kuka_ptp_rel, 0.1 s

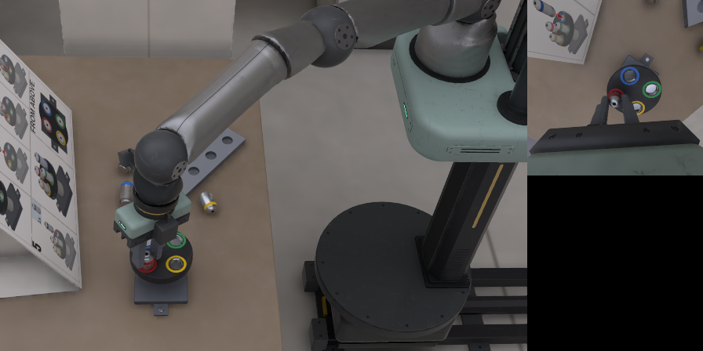R joints -31 76 37 27 -37 75 -79, 637 475 101, 10 7 -99, -81 -58 -12, 23. Torso joints 583. Camera 614 1301 1273, -11 -64 -76, -99 7 9

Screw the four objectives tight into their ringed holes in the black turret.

PTP_REL {A1 -0.61, A2 0.53, A3 -1.34, A4 -1.70, A5 1.77, A6 0.81, A7 11.90}
GRIP(15.1)
